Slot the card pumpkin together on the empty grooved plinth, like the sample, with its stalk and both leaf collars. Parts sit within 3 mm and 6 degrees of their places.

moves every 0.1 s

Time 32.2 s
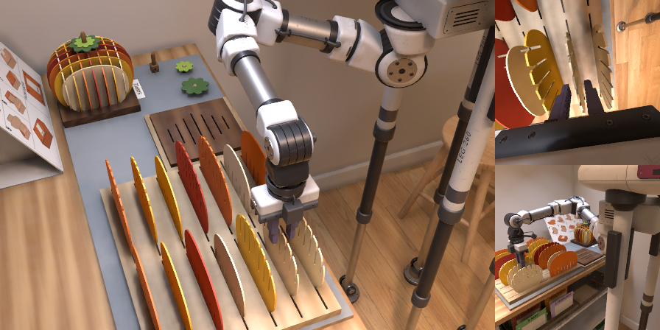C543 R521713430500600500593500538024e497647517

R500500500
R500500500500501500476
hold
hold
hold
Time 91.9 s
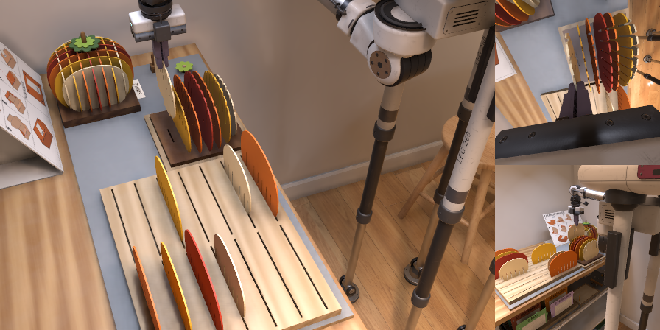C543 R456688530500600500593500537002e525650587

R500545500
R500533499
R500517499
R500506500
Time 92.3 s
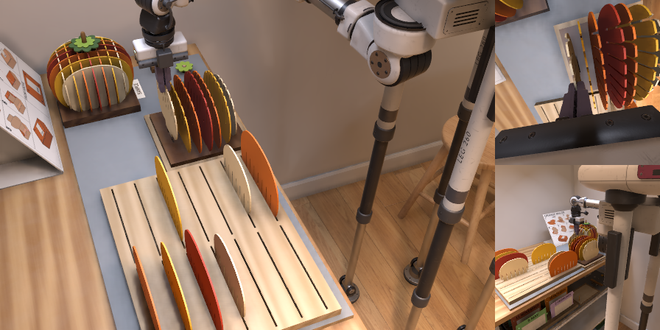C543 R455705531500600500593500537002e525657589

hold
hold
R501503500
R502506501
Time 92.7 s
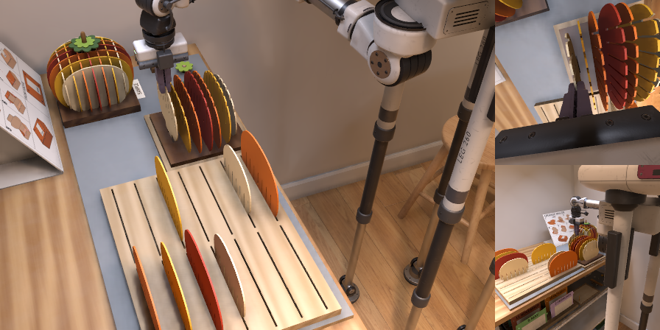C543 R456706531500600499593500537002e525657589

R502508501
R501507500
R500507500
R500507500
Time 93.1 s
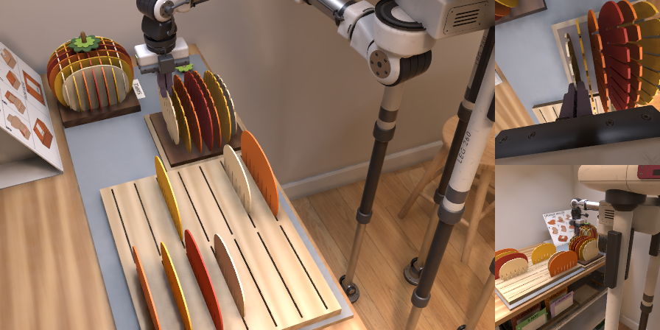C543 R456709531500600500593500537002e525659589

R500505500
hold
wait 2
R500504500
R500508500
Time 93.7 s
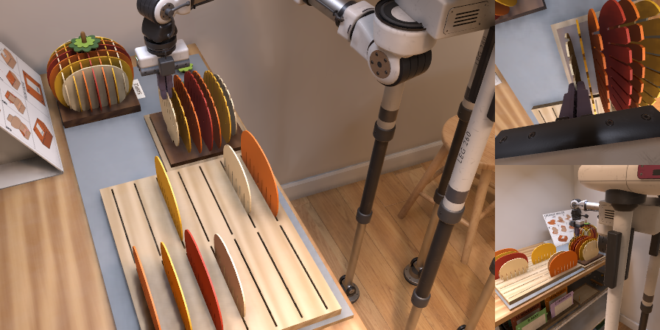C543 R456710531500600500593500537002e525660590

R500509500
R500506500
hold
R500501500500500500511
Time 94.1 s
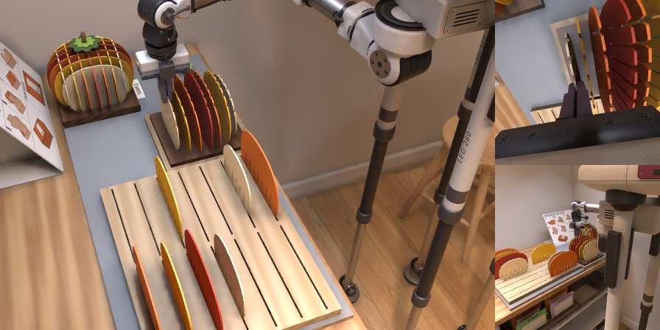C543 R456712531500600499593500537002e525661590

hold
hold
hold
hold
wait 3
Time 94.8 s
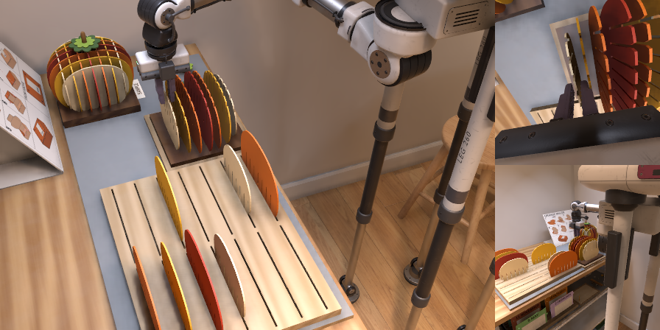C543 R456713531500600499593500537013e525661590

hold
hold
R500488500
R500475499
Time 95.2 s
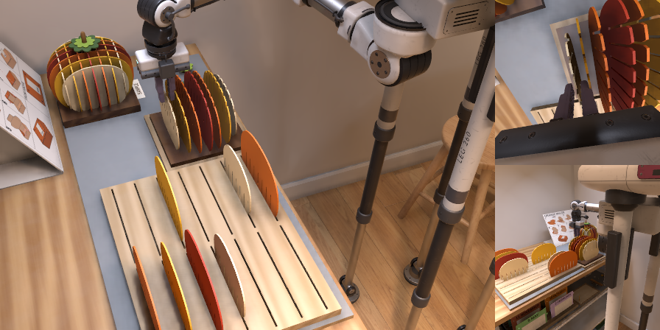C543 R456710531500600499593500537013e525660590

R501460494
R503456485
R506468469
R509487454500500500503
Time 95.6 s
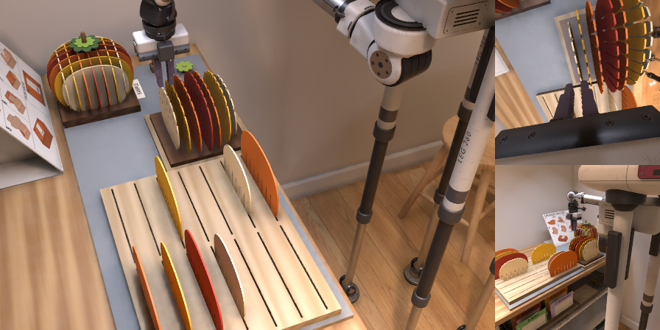C543 R458696523500600500593500537013e523652586

R510502445
R511507444500500500504
R511508444
R511508444
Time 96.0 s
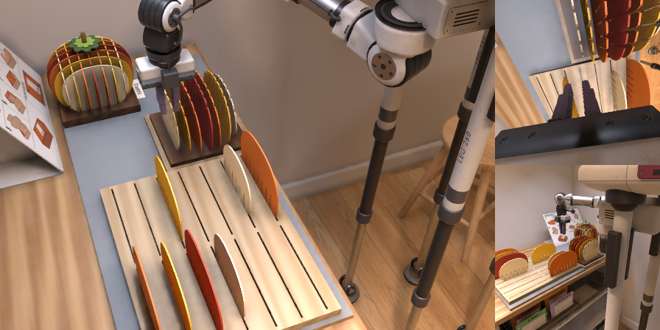C543 R462698503500600500593500537017e515651576

R510509444
R511509444
R511508444
R511508444500500500504
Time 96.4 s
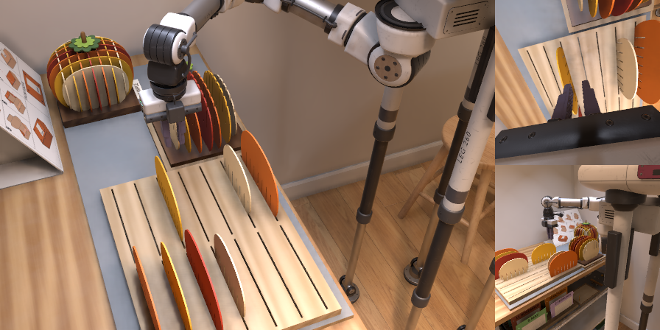C543 R467702478500600500593500537017e506651563

R511508445
R511508444500500500505
R511508444
R511509444
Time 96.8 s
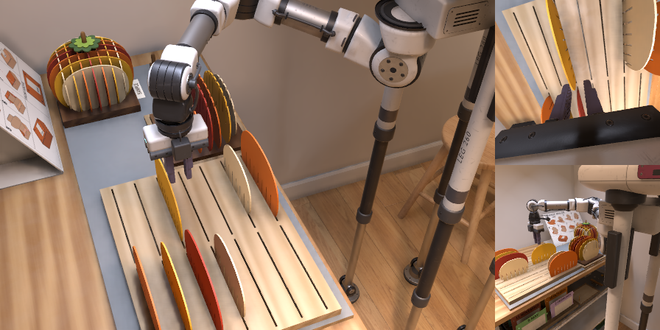C543 R472705456500600500593500537022e499651545

R511509445
R510508448
R508506457
R506504469
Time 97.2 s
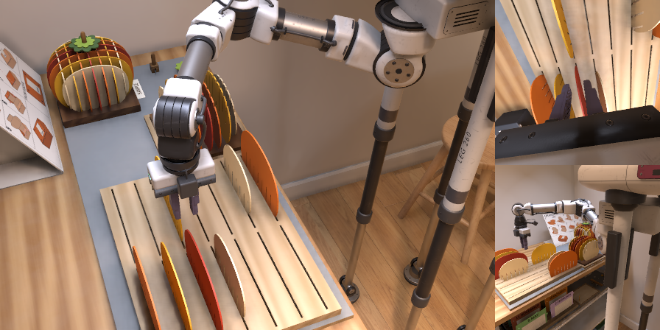C543 R476708437500600501593500537022e495652527

R503502484499500500503
R501501494
hold
hold
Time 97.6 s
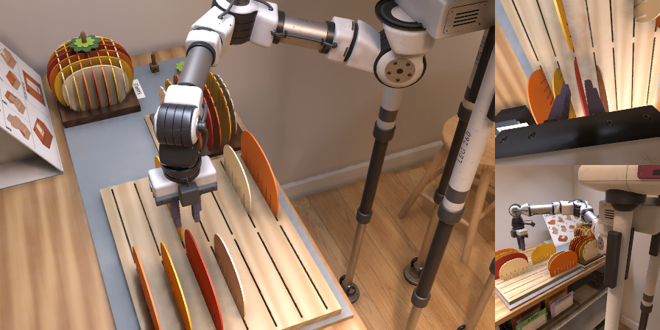C543 R477708434500600500593500537025e495653523

hold
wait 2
R500506500
R500514500
R500520500
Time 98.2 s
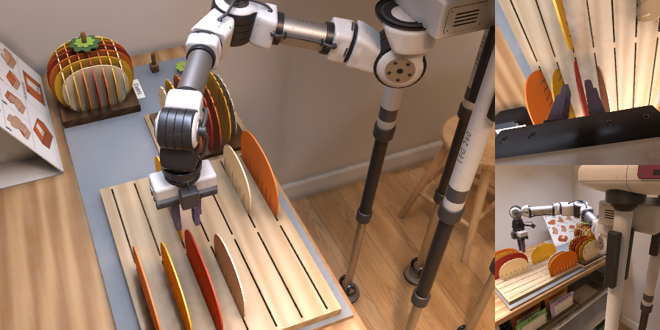C543 R477712434500600500593500537025e495654524

R500522501
R499520501
R500516500
R500510500
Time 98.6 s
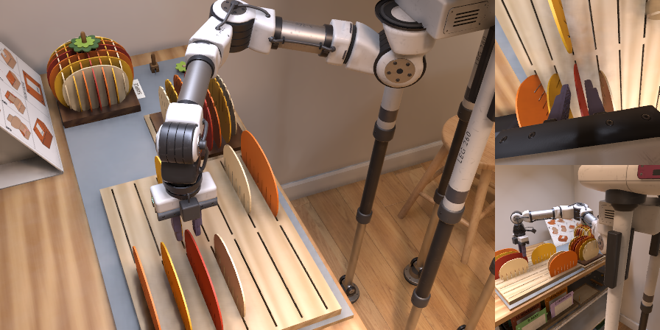C543 R477719435500600500593500537025e494658524

hold
hold
R500499500500499500475
hold
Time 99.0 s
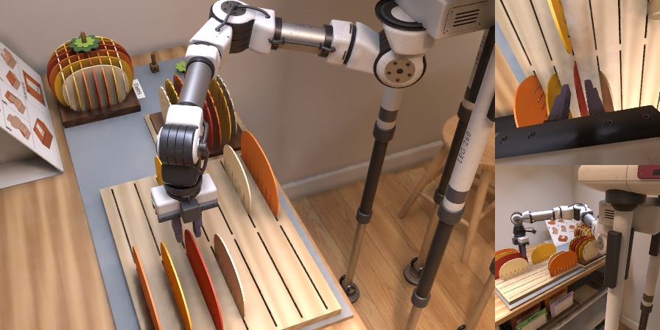C543 R477719435500600500593500538025e494658524

hold
hold
hold
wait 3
R500487500
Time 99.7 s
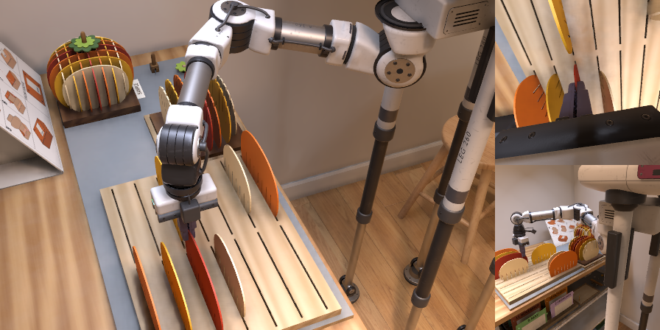C543 R477719435500600500593500538002e494658524

R500472500
R500455501
R499447503500499500500
R497443509500496500500
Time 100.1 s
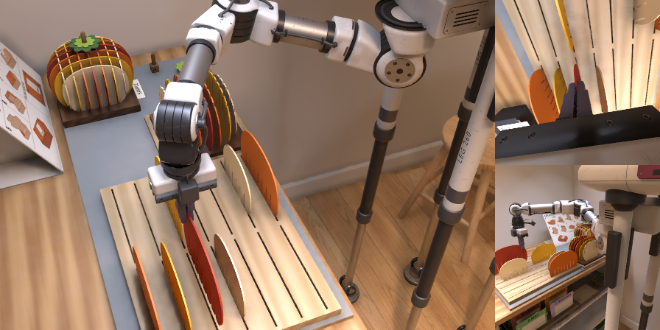C543 R477704435500600500592500538002e496651524

R496444516500493500500
R494452527500488500500
R492463537500483500500
R490477542500480500500
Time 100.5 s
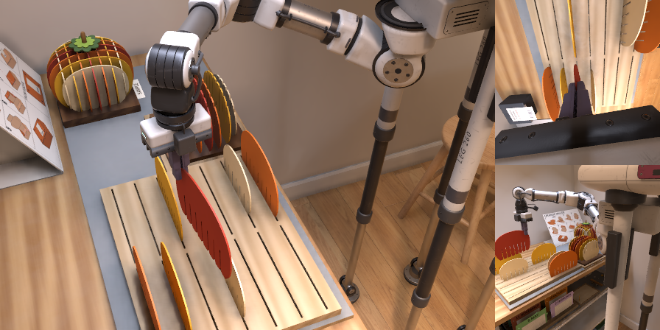C543 R474685445500600499585501552002e499643531

R489487544501480500500
R490494544501480499500
R490497544500479499500
R490497544500479500500
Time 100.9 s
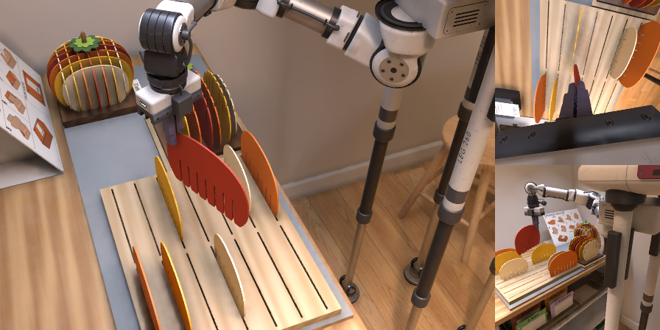C543 R471681460500600500570500572002e501644545

R490497544500479500500
R490497544501479500500
R490497543500479500500e515497531
R490498544500480500500e516495529
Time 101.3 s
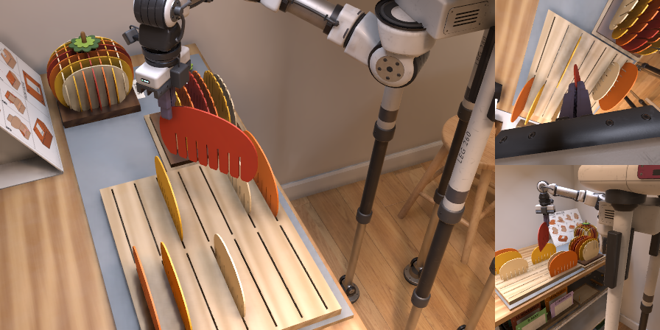C543 R466680479500600500543500590002e505646558

R490497544500480500500
R490497544500479499500e514502525
R490497544501479500500e517494524
R490497544501479500500e518494523
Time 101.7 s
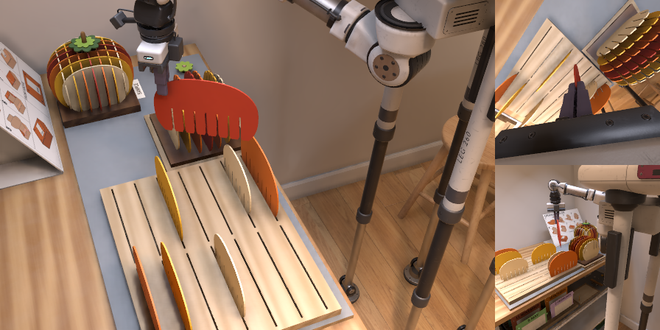C543 R461679497500600500516500599002e511645569

R491497543500479500500
R490497544500479499500e514503519
R490497544500479500500e517495518
R490497543500480500500e517494516
